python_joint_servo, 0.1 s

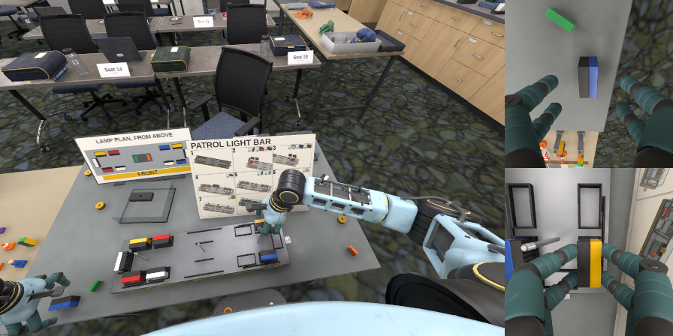R joints 36 44 -68 116 56 -76 63, 352 -84 923, -1 26 -97, 100 1 0, 20, tips 19 -18 130, 19 19 131, -19 19 130, -19 -18 130. L joints 63 110 -109 117 -115 49 -159, 222 520 918, 0 14 -99, -100 -4 0, 66, tips 19 41 131, 19 -41 131, -19 -41 131, -19 41 131. Torso joints 840. Base. Camera 126 -10 1532, 60 -9 -79, -15 -99 0
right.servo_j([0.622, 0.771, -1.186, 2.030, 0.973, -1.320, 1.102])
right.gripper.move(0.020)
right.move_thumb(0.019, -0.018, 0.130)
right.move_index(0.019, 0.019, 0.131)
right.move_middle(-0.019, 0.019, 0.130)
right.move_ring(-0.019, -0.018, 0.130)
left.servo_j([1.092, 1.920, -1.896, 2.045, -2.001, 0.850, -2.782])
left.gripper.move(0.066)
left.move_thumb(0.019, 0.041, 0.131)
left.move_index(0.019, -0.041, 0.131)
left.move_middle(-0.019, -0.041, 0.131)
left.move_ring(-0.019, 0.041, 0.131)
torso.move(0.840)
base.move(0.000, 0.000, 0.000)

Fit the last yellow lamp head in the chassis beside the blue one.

right.servo_j([0.615, 0.777, -1.187, 2.031, 0.967, -1.308, 1.099])
right.gripper.move(0.005)
right.move_thumb(0.019, -0.006, 0.126)
right.move_index(0.019, 0.001, 0.124)
right.move_middle(-0.019, 0.003, 0.124)
right.move_ring(-0.019, -0.003, 0.124)
left.move_index(0.019, -0.042, 0.131)
left.move_middle(-0.019, -0.042, 0.131)
